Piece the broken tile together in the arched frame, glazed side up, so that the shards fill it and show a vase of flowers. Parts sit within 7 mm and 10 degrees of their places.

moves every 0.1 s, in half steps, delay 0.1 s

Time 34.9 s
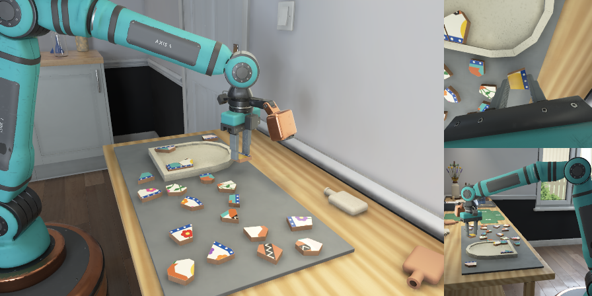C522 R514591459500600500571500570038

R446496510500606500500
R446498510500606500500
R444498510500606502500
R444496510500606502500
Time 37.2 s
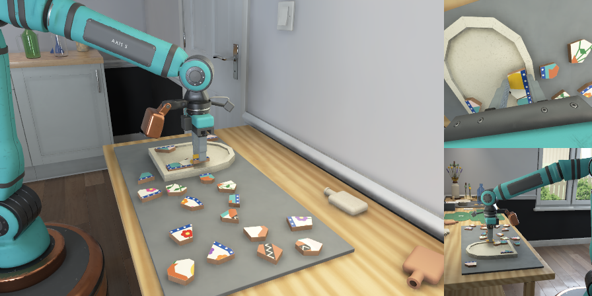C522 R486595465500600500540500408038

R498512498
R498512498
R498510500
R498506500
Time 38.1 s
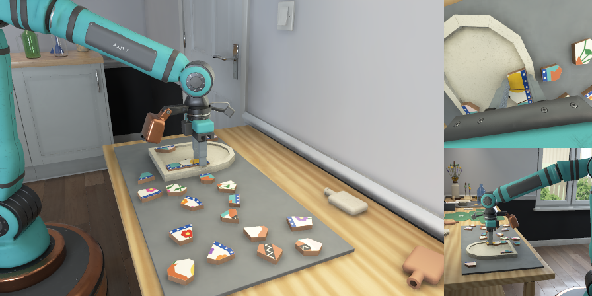C522 R486598465500600500539500408038

R498492500
R496484498
R490474490500498498500
R479468477500496498500
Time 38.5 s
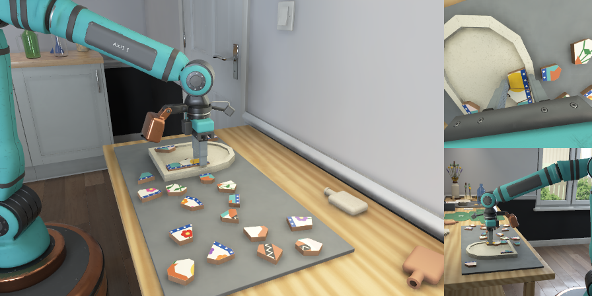C522 R486597464500600500539500408043

R462466456500492500500
R445470434500488500510
R426478411500484500500
R411486392500480500500
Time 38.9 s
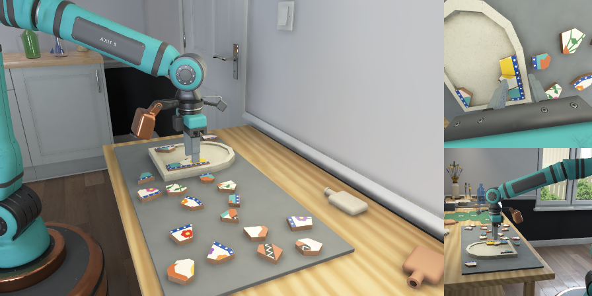C522 R480592457500600501544500410052

R403494380498478500500
R401502378498478500500
R411510390498480500500
R424518407498484500500
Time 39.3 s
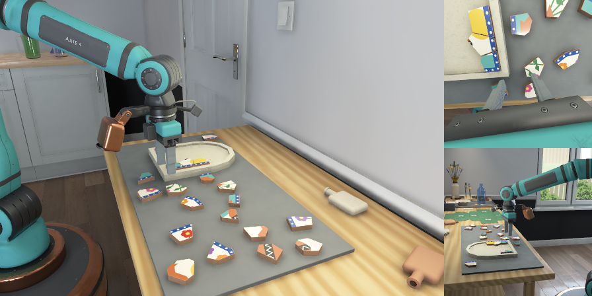C522 R465592438500600501555500416053

R445522434498488500500
R462520456
R479514475
hold
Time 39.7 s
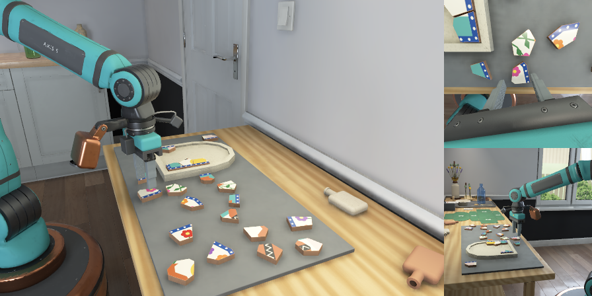C522 R456595427501600501560500420053

hold
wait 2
R498498500500498500500
hold
hold
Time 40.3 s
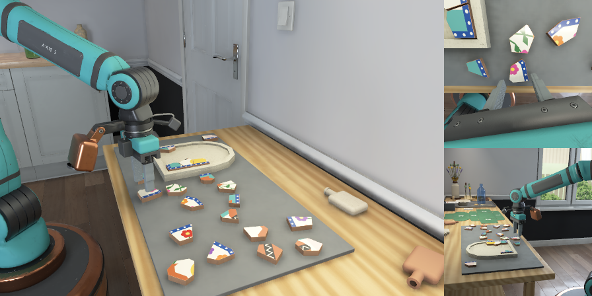C522 R456596426500600500560500420053

R496498500500500500500
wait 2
R498510500
R498520500
R498526500
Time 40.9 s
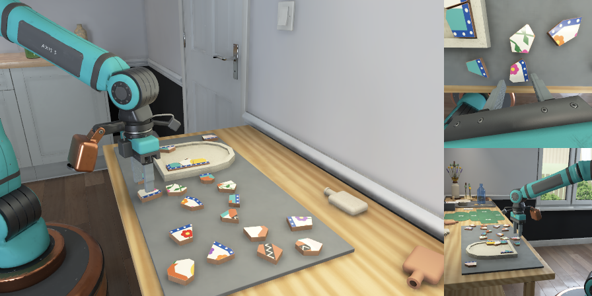C522 R455597426500600500561500420053

R498524500
R498518500
R498512500
R498506500
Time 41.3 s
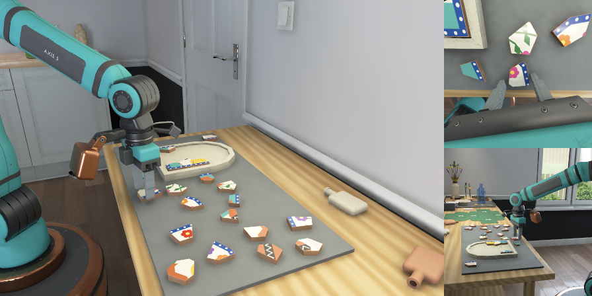C522 R455601426500600500561500420053

hold
hold
R498498500500500500486
hold
hold
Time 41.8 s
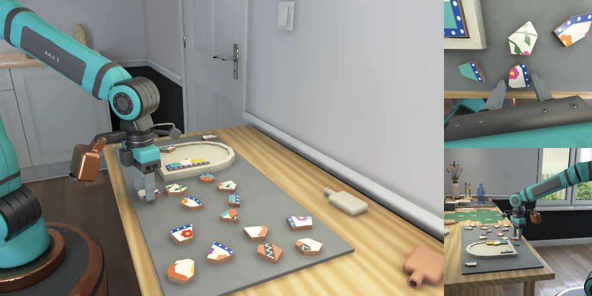C522 R455602426500600500561500420053

hold
R498496498
R498486498
R498474500
R504460510
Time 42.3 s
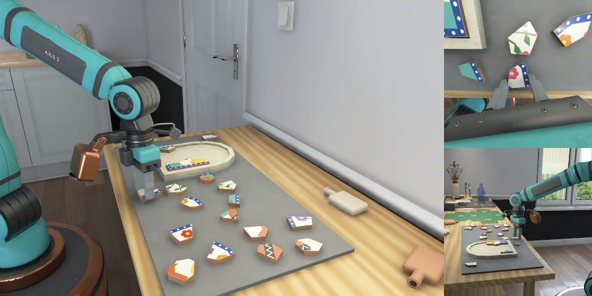C522 R456601426500600500561500420043

R515452521
R534450539
R551456558
R570466579
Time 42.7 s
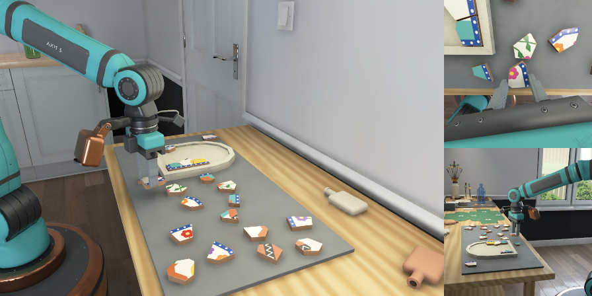C522 R459594430500600500560500420043

R582478597
R591486608502498498500
R595492612
R597498614502496498500
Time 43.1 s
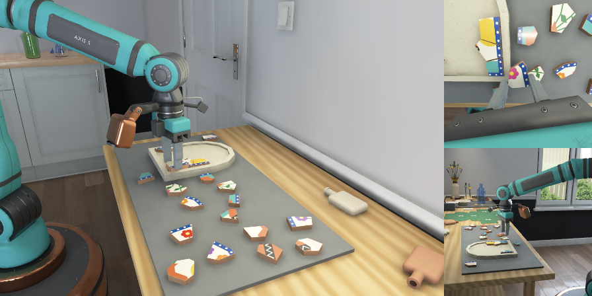C522 R473590445500600499561500421043

R595502610
R584508598
R570512583
R549516560
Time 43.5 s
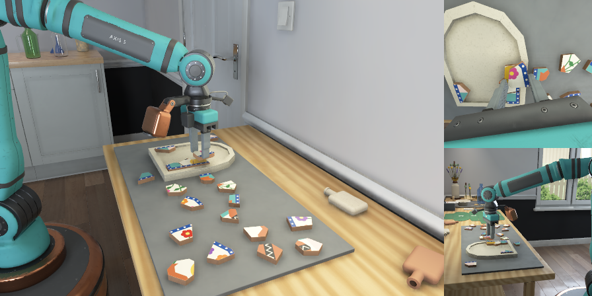C522 R488591463500600500562500421043

R532516539
R517510521
hold
hold
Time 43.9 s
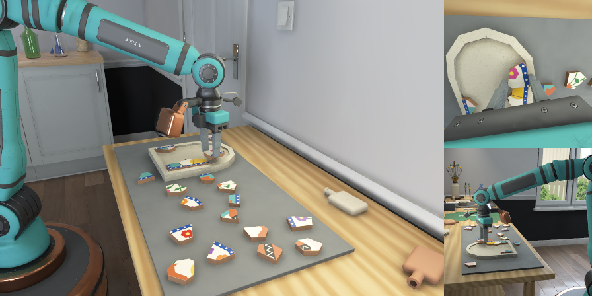C522 R494594470500600500562500421043

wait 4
R498502500500498500500
R498506498
R498510498
R498512498
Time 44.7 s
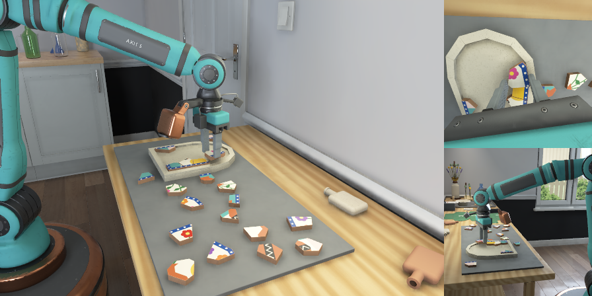C522 R494595470500600500563500422043

R498512500
R496512500
R496508500
R496506500
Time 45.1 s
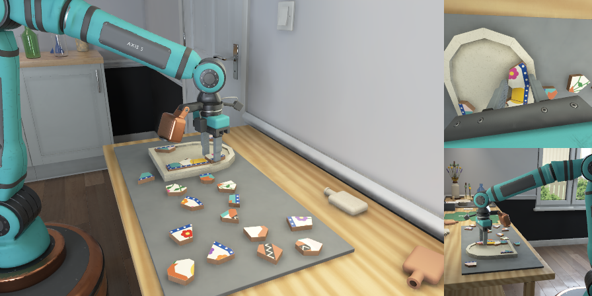C522 R494597470500600500563500422043

hold
hold
hold
hold
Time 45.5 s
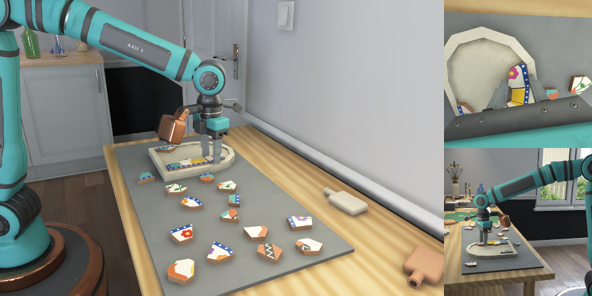C522 R494598470500600500563500422043

R498496500500500500510
R498496500500500500505
hold
hold
R498494500
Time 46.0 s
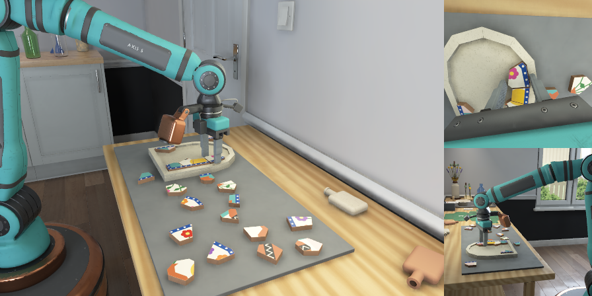C522 R494598470500600500563500422048

R498486500
R496476496500496500500
R495468488500488500500
R493466474500474500500
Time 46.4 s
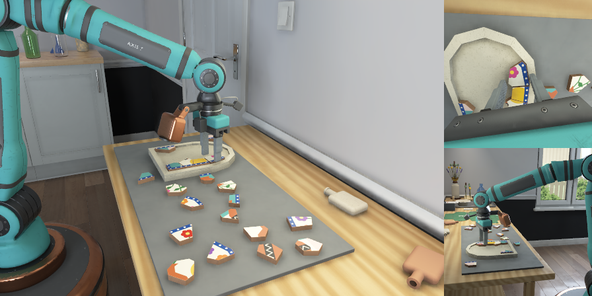C522 R494596469500600500563500423048

R492468458500458500500
R487472440500440500497
R485480423500424500500
R482486411500412498500
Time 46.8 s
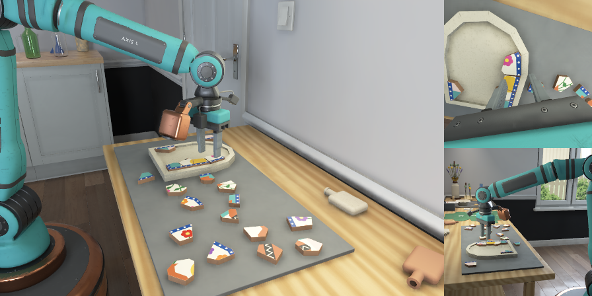C522 R493591462500600501581501441045

R482492405498406498500
R482496403498404498500
R482498403498402498500
R480498403498402500500
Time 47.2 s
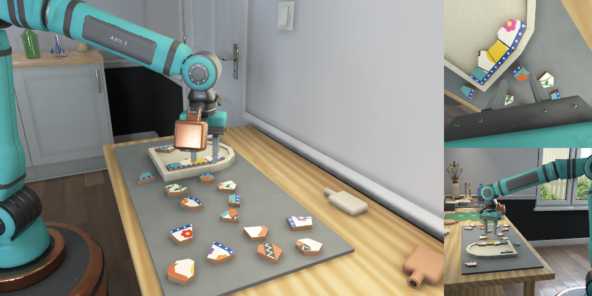C522 R490590447500600500600500491045

R480496403498402500500
R480498403500404500500
R482502403500404498500
R482508411500410498500
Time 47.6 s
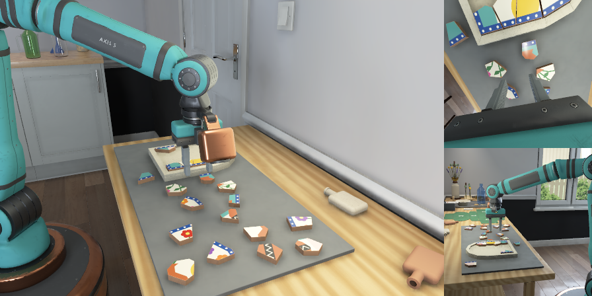C522 R487590430500600500589500546045

R485516423498420498500
R487522440498438500500
R490524458498458500500
R493518474500476500500
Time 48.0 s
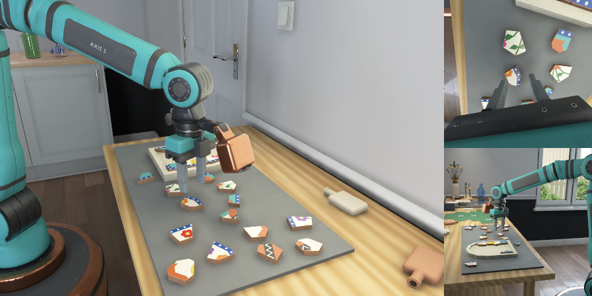C522 R485594418500600500561500579045

R495510486500488500500
hold
R498500498
hold
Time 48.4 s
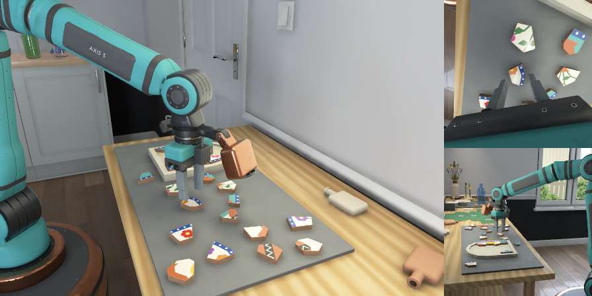C522 R485596416500600500554500584045

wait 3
R496508500
R496520502
R496526502
R498524500
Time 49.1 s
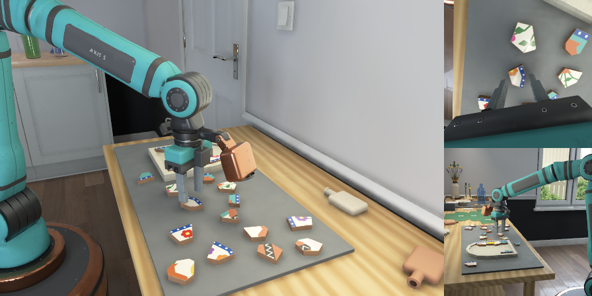C522 R485598416500600500555500584045

R498518500
R498512498
R498506500
R498502500500500498486
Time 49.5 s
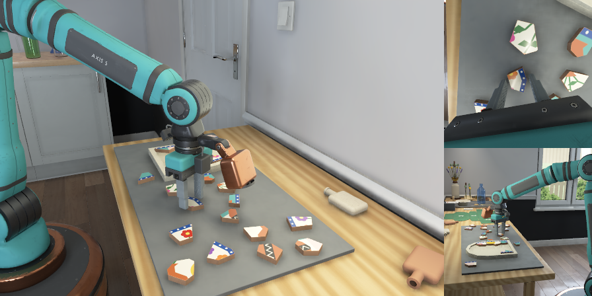C522 R485601416500600500555500584045

R498498500
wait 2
R498496500
R498486500
R498474502
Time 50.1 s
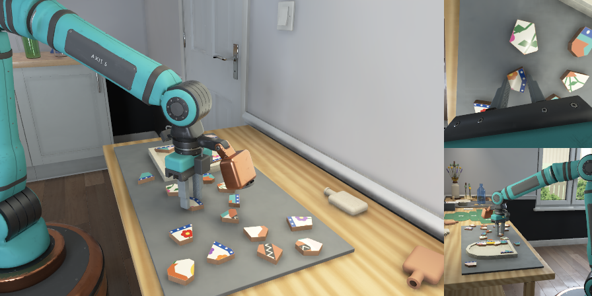C522 R485602416500600500555500584036

R501458514500506500500
R505450530500512500500
R513450558500524500500
R520456585500536500500
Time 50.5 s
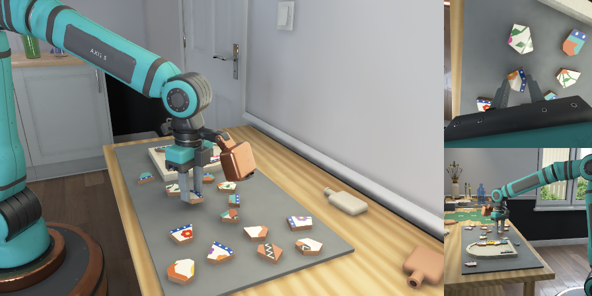C522 R485596418500600500557500582036

R531466617500550500500
R538476642502560500500
R541486656502566500500
R543494664502568500500
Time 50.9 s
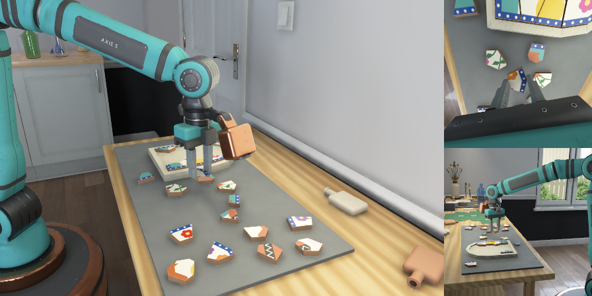C522 R490590434500600499576500565036

R543498664502570500500
R541502662502568500500
R536508645502560500500
R529512621502550500500
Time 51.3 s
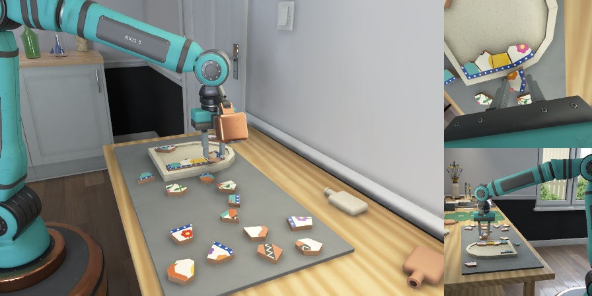C522 R498590461500600499595500531036

R522516587502536500500
R515514557502524500500
R505510530500514500500
R501504514
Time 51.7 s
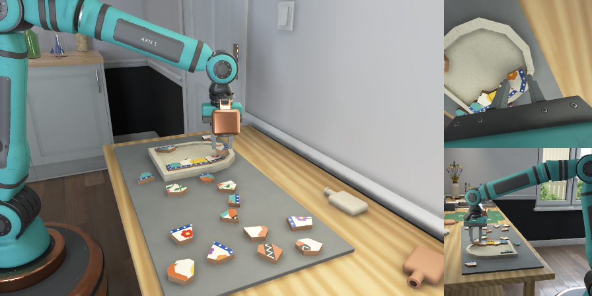C522 R502593478500600500600500507036

hold
hold
R498498500
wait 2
R498502500
R498506498
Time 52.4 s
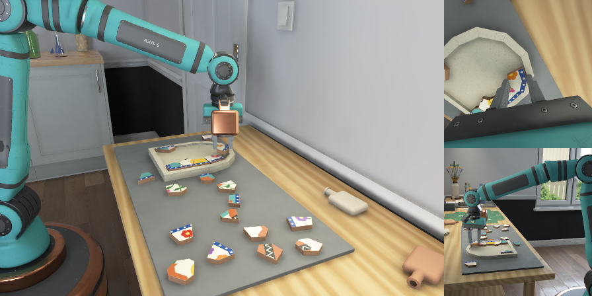C522 R503594480500600500600500504036

R498510498
R498512498
R498512500
R498512500
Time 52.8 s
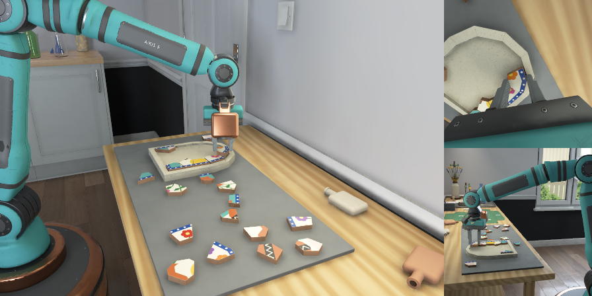C522 R503596480500600500600500504036

R498508500
R498506500
hold
hold
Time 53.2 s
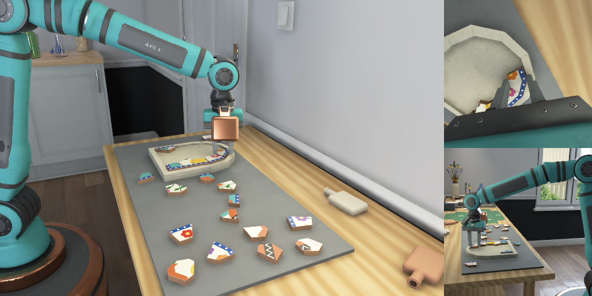C522 R503598480500600500600500504036

hold
R498498500502502498510
R498496500502502498505
R498490500
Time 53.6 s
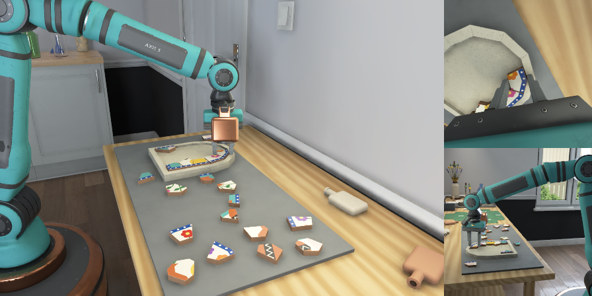C522 R503598480500600500600500504045

R498480498500500500500
R497470486500496500500
R497464468500492500500
R495464440500486500500
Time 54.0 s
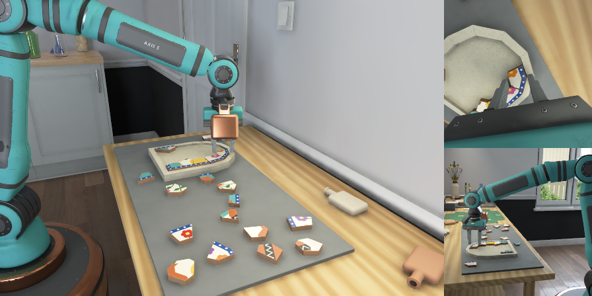C522 R503595479500600500600500505041

R496468412500480500514
R495476380500472500500
R496484354498466500500
R493490338498462500500
